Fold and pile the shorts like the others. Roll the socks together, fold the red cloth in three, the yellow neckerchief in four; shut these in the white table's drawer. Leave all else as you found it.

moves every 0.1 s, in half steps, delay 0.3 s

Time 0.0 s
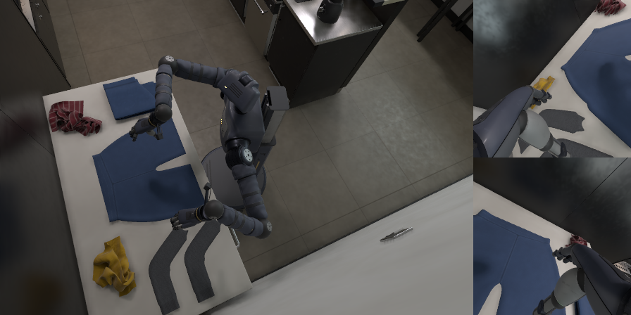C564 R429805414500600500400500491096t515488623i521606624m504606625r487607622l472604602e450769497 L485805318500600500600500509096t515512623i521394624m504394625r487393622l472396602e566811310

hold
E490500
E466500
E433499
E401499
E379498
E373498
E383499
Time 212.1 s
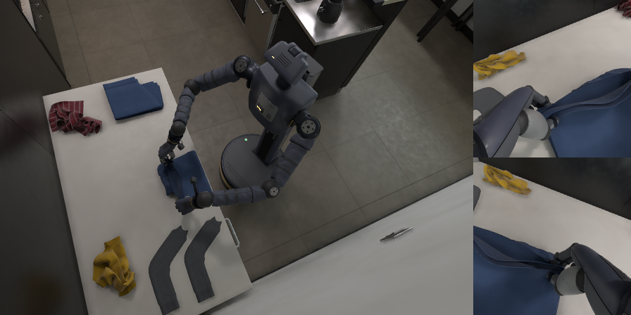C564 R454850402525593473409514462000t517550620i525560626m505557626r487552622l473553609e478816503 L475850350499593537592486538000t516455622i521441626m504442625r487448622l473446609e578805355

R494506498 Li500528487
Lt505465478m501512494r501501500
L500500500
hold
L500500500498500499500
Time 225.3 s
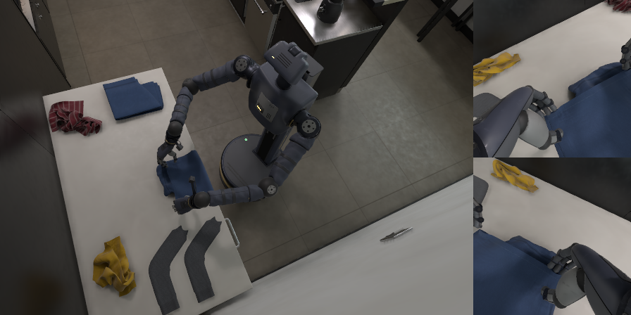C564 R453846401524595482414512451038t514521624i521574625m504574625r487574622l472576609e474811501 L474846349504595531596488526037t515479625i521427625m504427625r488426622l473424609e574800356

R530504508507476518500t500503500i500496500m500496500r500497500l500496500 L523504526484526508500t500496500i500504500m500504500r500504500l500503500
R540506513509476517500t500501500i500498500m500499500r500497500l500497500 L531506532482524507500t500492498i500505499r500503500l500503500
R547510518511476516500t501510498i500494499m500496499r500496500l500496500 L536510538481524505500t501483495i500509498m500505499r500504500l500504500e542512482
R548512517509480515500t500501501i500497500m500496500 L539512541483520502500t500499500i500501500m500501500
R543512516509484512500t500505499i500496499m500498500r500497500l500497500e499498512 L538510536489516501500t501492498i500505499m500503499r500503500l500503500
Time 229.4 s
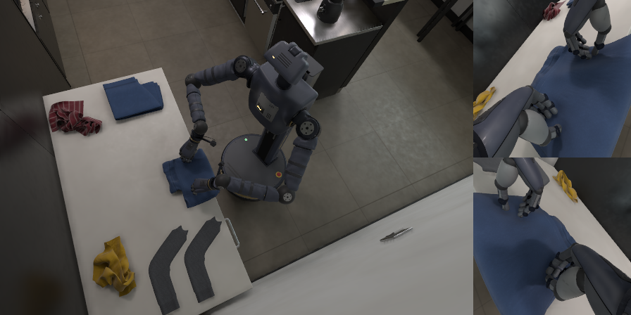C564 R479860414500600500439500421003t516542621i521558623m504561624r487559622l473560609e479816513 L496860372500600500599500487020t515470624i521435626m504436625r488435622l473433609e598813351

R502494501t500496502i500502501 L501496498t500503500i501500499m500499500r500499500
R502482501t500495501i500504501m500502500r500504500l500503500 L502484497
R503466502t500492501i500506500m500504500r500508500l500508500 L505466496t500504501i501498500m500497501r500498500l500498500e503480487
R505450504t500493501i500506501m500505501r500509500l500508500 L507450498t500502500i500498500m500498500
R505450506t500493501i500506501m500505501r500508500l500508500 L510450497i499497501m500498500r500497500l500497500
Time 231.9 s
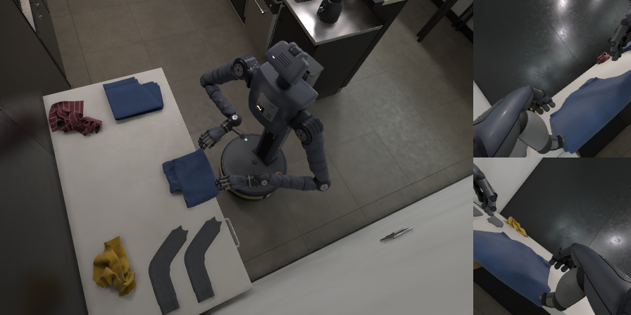C564 R502849428445571455444429457055t515512624i521581626m504581626r487582622l472585609e499832529 L524849375429571494570571509055t514488624i521418626m504419625r487418622l472415609e653830375

R514520511483500519500 L520520503499498527500t500502500i500498500l500498500
R515524509481500521500t500497500i500504500m500504500r500504500l501501500 L519524502498500526500t500504500i500497500m500496500r500496500
R514526511481500521500l500502499 L516528502498502526500t500503500l500498499
R513530510483498522500t500496500i500503500m500504500r500504500l500504499 L514530501498502529500t500504500i500496500m500496500r500496500l500497499
R511534509483496522500t500497500 L516532502498502529500r500498500
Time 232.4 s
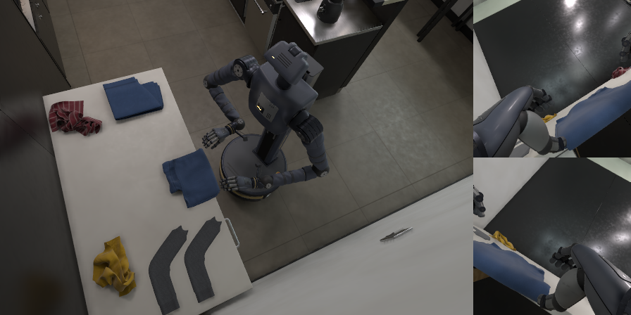C564 R506852431433551446457414472065t515507624i521587626m504586626r487587622l472589609e503835530 L529852375414551491550586511064t515492624i521414626m504414625r487413622l472411609e658839398

R510534510483496522500t500496500i500503500m500504500r501503500l500503499 L514534501495504529500t500504500i500496500m500497500r500497500l499495498
R511536509483496522500l500502499 L512536501495506529500l500497499
R510534507484496521500t500497500i500503500m500503500r500503500l500502499 L512534501496506528500t500503500i500497500m500497500r500497500l500497499
R505530506487496520500 L509528502497504523500
R504524505491496515500t500498500i500502500r500502500 L507522500498504519500t500502500m500498500r500498500l500497499
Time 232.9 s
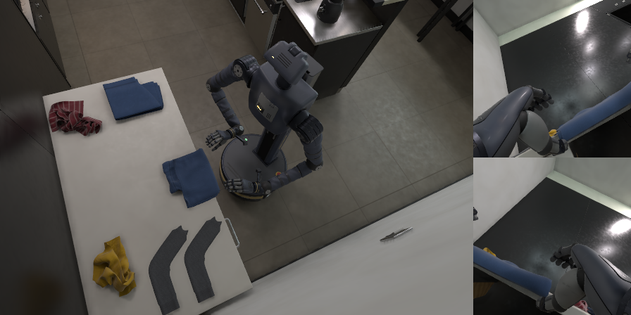C564 R509860434426524437479403488075t515502625i521591626m504592626r488592622l472593608e509839527 L533861376403524493524597506075t515498624i521408626m504408625r487408622l473408608e651845409

R503516502491496511500 L504516501497504513500
R502510501495498506500 L502510501498502509500
Rm500501499
hold
hold
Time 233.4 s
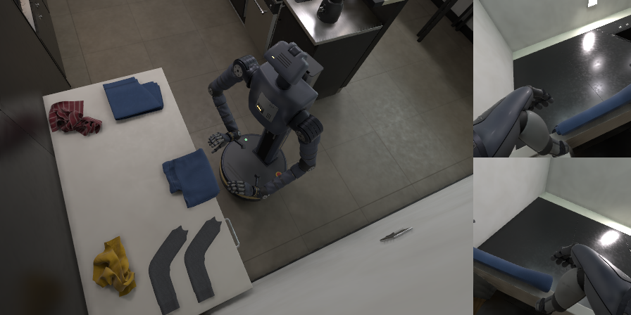C564 R511865435427508433492400497080t515499624i521594626m504594626r488594622l472595607e511842523 L535865376400508496508600503080t515501624i521406626m504406625r487405622l473404607e643848409

R495500496 L494500498
R490500493i500502499 L487500497
R484500488t500505501i500499500m500498501 L481500498
R481498485t500501500i500499500r500499500 L476500499t500498500r500501500l500501500
R475498480t500505500i500498500m500498500 L468498498t500499500m500501500
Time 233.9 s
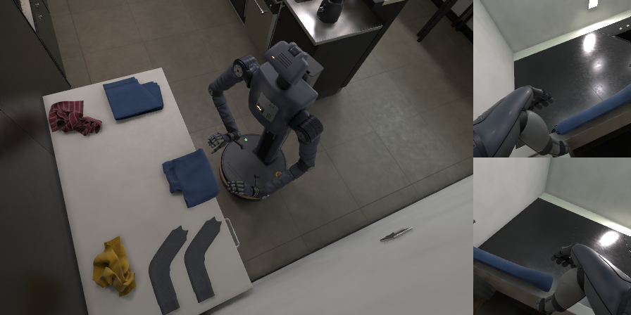C564 R510866434427508433492400497080t515499624i521594626m504595625r488594622l472595607e511842523 L534865376400508496508600503080t515501624i521406626m504406625r487405622l473404607e643848409

R471498478t500499500 L462498496t500499500i500499500m501500500
R468498476t500505500i500497500m500498499 L460500497i500501500m500501500
R468498476t500498500i500499500m501500500r500499500l500499501 L460500497t500499500i500499500r500501500
R468498476 L461500498t500494501i500502500m500501500l499497499
R470498477 L461498498t500499500m500501500
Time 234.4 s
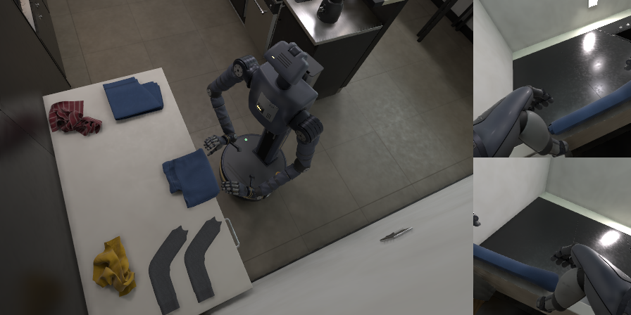C564 R504865429427508433492400497075t515503625i521592625m504592625r488594622l472595607e509841521 L526865376400508496508600503079t515500624i521406626m504406625r487406622l474409608e637849408

R475498480 L466498499t500496500l499498499
R478498483m499500500 L471498498t500502500
R485498486 L481500498
R489498491 L486498499
R494500495 L493500500
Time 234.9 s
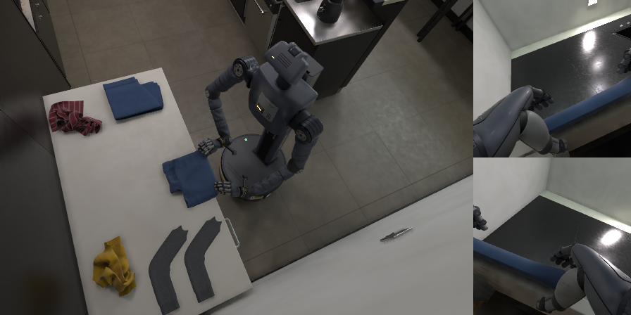C564 R495865423427508433492400496076t515501625i521591626m504592625r488593622l472594608e506841516 L515865375400508496508600504073t515496625i521408626m504407625r487407622l473409608e627851406

R498500499
hold
hold
Rt500502500i500498500m500497500r500497500l500498501 Lt500497500i500503500m500503500r500503500l499499500
Rt500503500 Lt500495500i500502500m500501500
Ri500498500 Lt501481500i500509501m500505500
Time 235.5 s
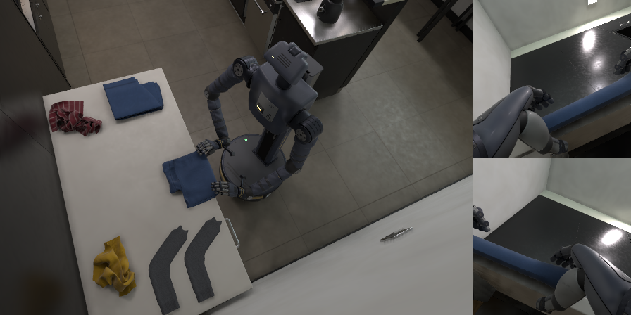C564 R494865421427508433492400496076t515501625i521591626m504592625r488593622l472594608e506840516 L513865375400508496508600504076t515498625i521408626m504408625r487407622l473410609e625851405

Rt500508500i500495500m500498500 Lt500497500i500502500m500502500r500501500
Rt500501500i500499500m500499500 Lt501485499i500509500m500506500
Rt500507500i500496500m500497500 Lt499509499i500497499m500499500
Rt500497500i500502500m500501500
Rm500501500
Lt500505500
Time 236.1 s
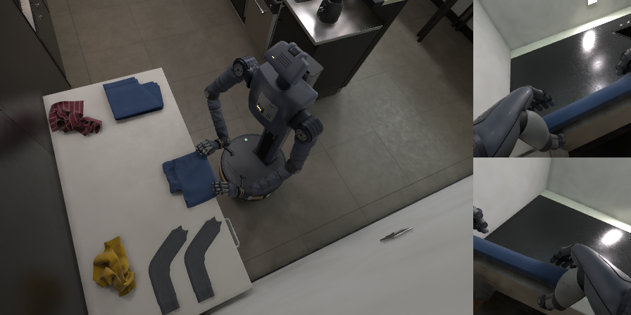C564 R494865422427508433492400496065t515508625i521587626m504589625r488590622l472592608e506840516 L513865375400508496508600504058t515487625i521415626m504412625r487410622l473409609e625851405

Li500499500
Rt500502500i500498500m500497500r500497500l501497501 Lt501498500i500501500r500503500l500502501
Rt500503500m500498500 Lt501492500i500504500m500502500
Rt501518499i500490500m500495500 Lt500498500i500502500m500503500
Rt500501500i500499500m500499500 Lt500492500i500505500m500504500
Rt501513499i500492500m500494500r500497500l500497500 Lt500499500i500502500m500504500r500503500l500503500
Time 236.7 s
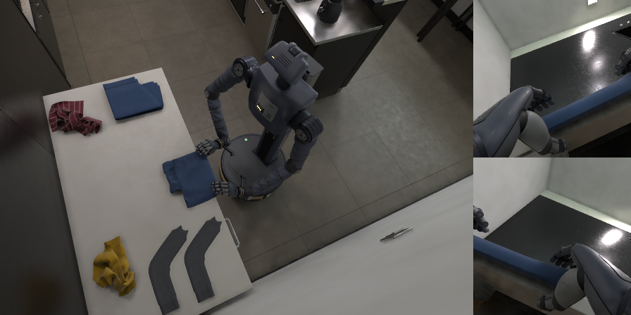C564 R494865422427508433492400496068t515505625i521588626m504589625r488589622l472591609e506840516 L513865375400508496508600504069t515495624i521411625m504411625r487411622l473409609e625851405

Rt500494500i500502500m500499500l499500500 L502498501t500494500i500503500m500501500
Rt500498500i500498500m500497500r500496500l500499500 Lt500499500i500503500m500503500r500503500
Rr500496500l500497500 Lt500495500m500502500r500504500l500503500
Rm500498500 Lt501486498i500508499m500505499r500503500
Rt500503500i500498500r500496500l500495499 Lt500501500i500501500m500501500r500505500l500504500
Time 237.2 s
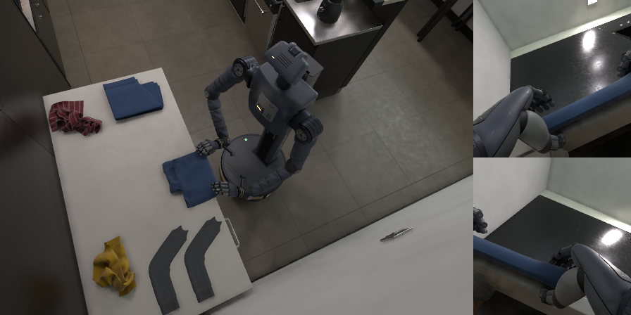C564 R494865422427508433492400496050t516517625i521581626m504583625r488585622l473587610e506840516 L513865375400508496508600504057t515488624i521416625m504415625r487415622l473414609e625851405

Rt501517497i500491499m500495499 Lt500491499i500507500m500505500r500503500
Rt500504500i500498500m500498500l500498500 Lt499506501i500499501m500503501
R502500501t501518496i500490498m500493499 Lm500502500
Rt499495500i500501500m500497500r500497500l500497500 Lt500502501i500501500r500506500l500506500
Rt499495500i500501500 L500498500t501500500i500502500m500503500r500503500l500503500
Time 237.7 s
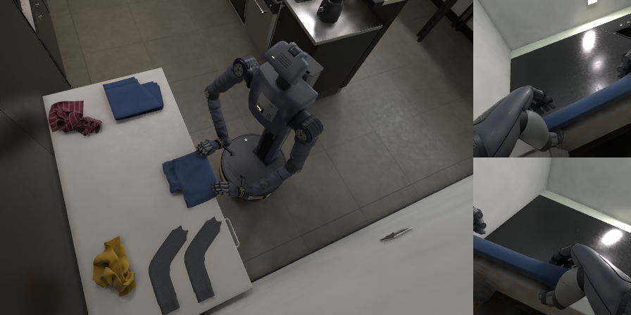C564 R494865422427508433492400496047t516517624i521578625m504580625r488580622l473581609e506840516 L514865375400508496508600504045t515481624i521422625m504419625r487420622l473418609e625851406

Rt499493502i500501501m500498501r500496500 Lt500496500i500504500m500505500r500503500l500502500
Rt500505500i500497500m500499500r500493500l500494500 Lt500495499m500502499r500505500l500505500
R500498500t501518497i500491499m500497499 Lt501483497i500509499m500504499
Rt500505500i500497500m500498500r500495500l500495500 Lt500496499i500503499m500502499r500505500l500505500
Rt500494501i500502500m500500501r500502500l500502500 Lt500504501i500499500m500501501r500498500l500498500
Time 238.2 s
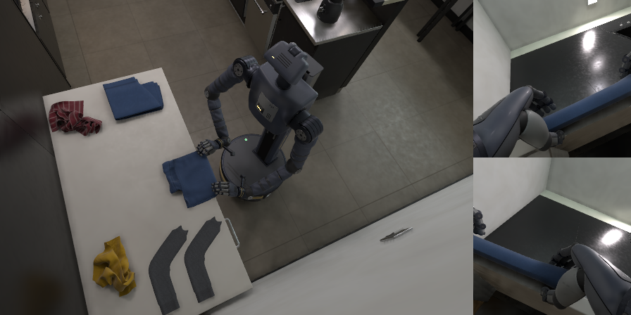C564 R494865422427508433492400496041t515519624i521575625m504575625r488576622l473578609e506840516 L514865375400508496508600504042t515482625i521425626m504424626r487424622l473422609e625851406

Rt500492502i500501501m500498501r500501500l500501500 Lt499506502i500499501m500503501r500499500l499500500
Rt500501500i500498500m500499500r500496500l500496500 Lt500498500i500502500m500500501r500503500l500504500
Rt501510498i500494499 Lt500499500i500501500m500502500r500501500l500501500
Rt501513497i500494499m500498499l500495500
Rt501511498i500495499r500498500 Lt500499500i500502500m500504500r500501500l500501500
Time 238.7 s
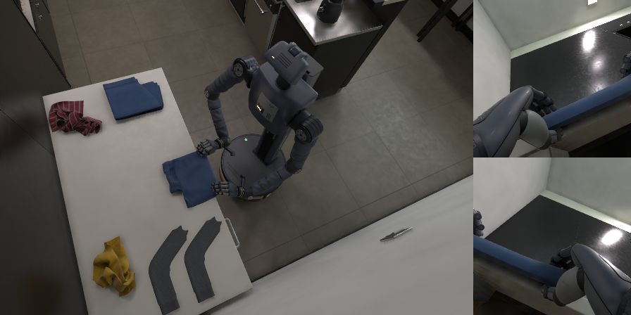C564 R494864422427508433492400496034t515523624i521571625m504572626r488572622l473574609e506840516 L514865375400508496508600504034t515477625i521429626m504428625r487428622l472426609e625851406

Rt501515496i500492498m500495499r500498500l500498500 L502498501t500493499i500504499m500502499r500505500l500505500
Rt501513496i499492498m500495499l500498500 Lt500498500i500502500m500503500r500502500l500502500
Rt500506498i500495499r500497500l500498500 Lt500492498i500504499m500503499r500505500l500505500
Rt500500501i500497500m500499500r500497500l500497500 Lt500502500i500499500m500499500r500499500l500499500
R502500501t500501500i500496499m500499500r500497500 Lt501491498i500504499m500502499r500504500l500503500
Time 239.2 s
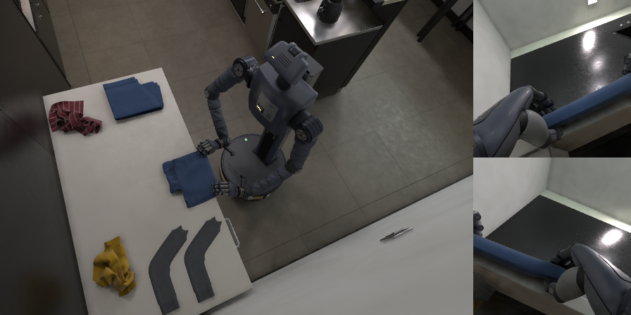C564 R494864422427508433492400496011t517540621i521563624m504568624r488566622l472568609e506840516 L514864375400508496508600504025t515472624i521433625m504431625r487433622l473431609e626851406

Rr500497500l500498500 Lt502480493i500510497m500505498
Rt500501500i500497500l500498500 Lt504467485i499518494m500510497
Rt499498501i500499500m500500501 Lt503473487i499515495m500509498r500502500l500502500
Rt500506498i500494499m500498500 Lt503475487i499517494m500508498r500502500l500503500
Rt501516494i499489497m500495499r500498499l500499500 Lm500508497r500503500
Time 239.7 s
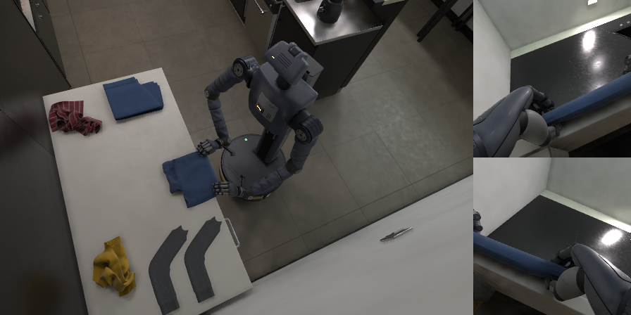C564 R494864422427508433492400496009t516540622i521562624m504565624r488562622l472564609e506840516 L514864375400508496508600504006t517459620i521439623m504436623r487436622l473434609e626851406

Rt503528486i499483494m500492497l500499500 Lt503474485i500520493m501510497r500504500l500504500
Rt504532482i499479491m501491496r500497500l500498500 Lt504473484i500521492m501511496l500504500
Rt505531482i499478491m501491497 Li499522492r500503500
Lt503471483i497522491m500511496r500503499l500502500
Rt504531481i498477490r500497499l500498500 Ll500502500
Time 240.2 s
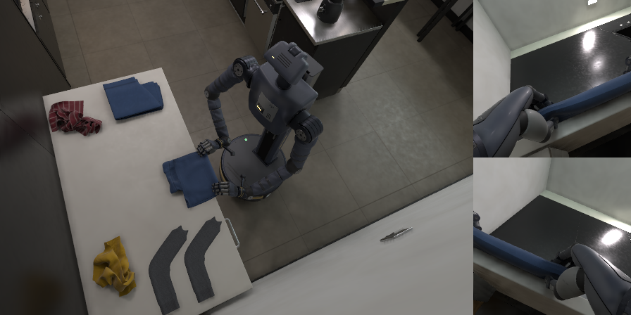C564 R494864422427508433492400496005t516542621i521561625m504562624r488561622l472562609e506840516 L514864375400508496508600504002t517455620i521439624m504438624r487439622l473437609e626851406

Rt504532481i499476490m500490496 Li500523490m500512495r500503499
Lt505470482
hold
Ri503475490r500497500l500499500 Ll500501500
Rm500490496 Li502524490r500502500
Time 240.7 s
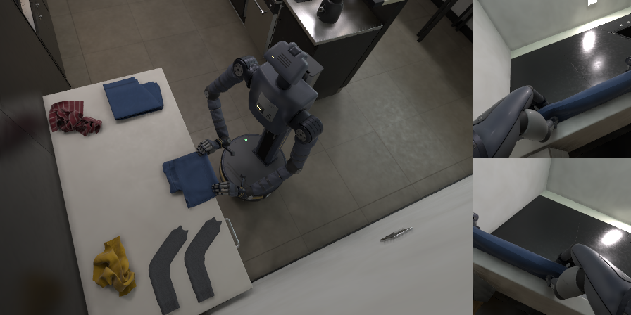C564 R494864422427508433492400496003t515544621i515562625m504561624r488559622l472560609e506840516 L514864375400508496508600503001t516455620i516439625m503440624r487442622l473442609e626851406

Rm500489496
Rt503532480r500497499 Lm501512495r500503500
Ri495475489l501499500 Lt501469482i491522491m501513495l499501500
Lt501469481
Lt501468481r501503499l500501500
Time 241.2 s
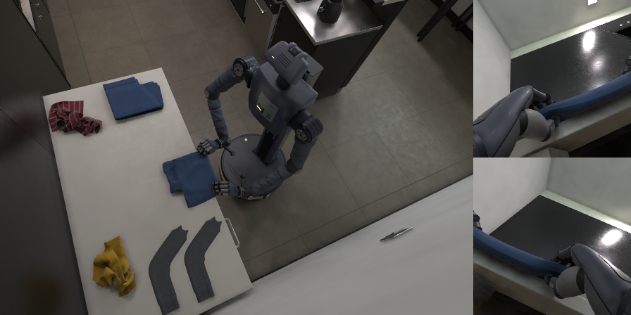C564 R494864422427508433492400497003t519544621i524562626m503561624r487558622l472558609e506840516 L514864375400508496508600503001t520456621i530441625m503439625r487443622l473443609e626851406

Ri491476490m501489495 L500500500i490522490m501514494l500501500
Rt500533480r500498500 Ll500501500
R500494500 L500494500t503468480i492524489r500503499l500501500
R498484499i494474489l500499500 L498486499i497526489
R494472498501500498500 L495474496501500498500t505469481
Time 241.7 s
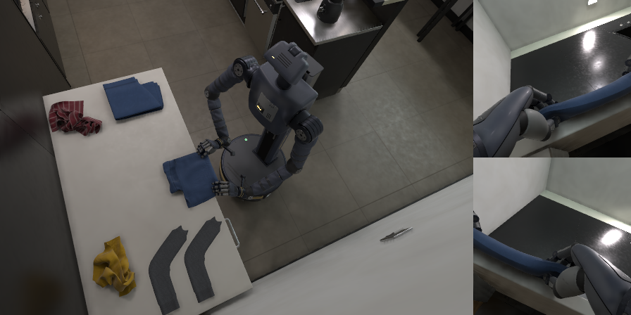C564 R494864422426508433492400497002t521544621i528561626m503560624r487557622l473557609e506840516 L514864375400508496508600504000t519455621i527440626m503440625r487444622l473444609e626851406

R491462495t503532480i496473488 L492460497502500497500e512498504
R488450496501500496500 L488448496501500496500l500501500e516498502
R484442495503500492500 L485440493502500494500t505468480
R480438493503500490500 L482438491505500491500i497527488
R479436491504500488500 L480436490505500486500
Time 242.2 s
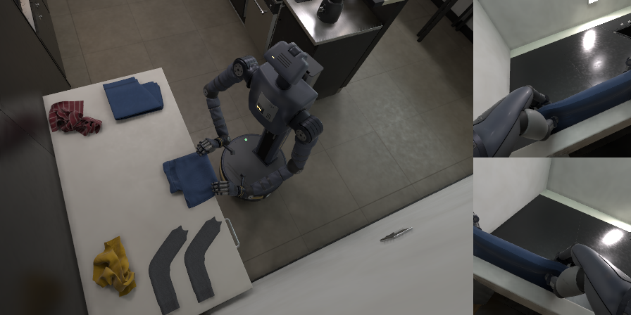C564 R493859421427509433491400496001t517545621i521562626m503560624r487555622l473556609e504839518 L513859375401509496509599504000t516455621i522439626m503441625r487447622l473445609e628850406

R475436490507500485500 L476436489507500485500
R473438489506500482500 L473438489506500482500m502514494r500501500
R471438488507500480500e471472511 L471438488507500480500
R469438488509500479500e470472507 L470436487509500479500
R469438488510500477500e472474504 L470438487510500477500i495526488
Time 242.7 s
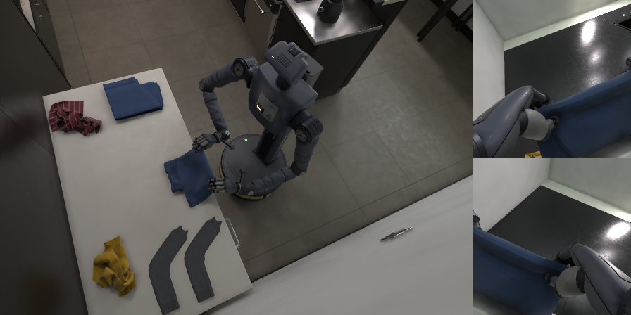C564 R488843419428520433481402492001t517545621i520563626m503560624r487555622l473556609e497833523 L507843372402519497519598508000t517455621i524439626m503440625r487447621l473446609e632849401

R471438488510500477500e474476500 L470438487510500477500
R471436488509500479500e474474495 L473436486509500479500
R473436489506500479500e475474490 L474436488509498479500
R475436490507500480500e473474486 L476438489509498479500
R475436490507500480500e471474482 L476436489507500480500
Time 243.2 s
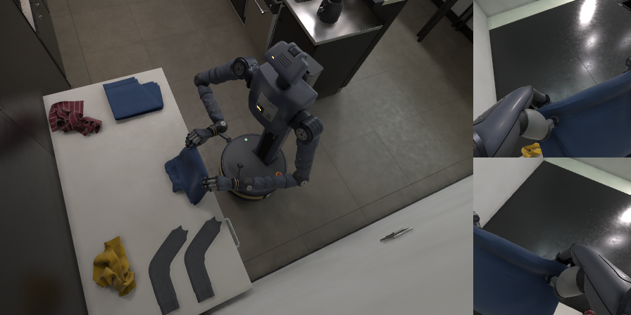C564 R479826415435541436460410483001t517545621i520563626m503560624r487555622l473556609e488824525 L498826369409540500540590516000t517455621i523439626m504441626r487448622l473446609e629841378

R475436490507500480500e471472478 L474436488507500480500
R475434490509500479500e470468474 L476436489509500479500
R475434490509500479500e469466468 L477436490509500479500
R476436492509500479500e470464467 L477436490509500479500
R479442491507500480500e473466469 L479440491507500480500
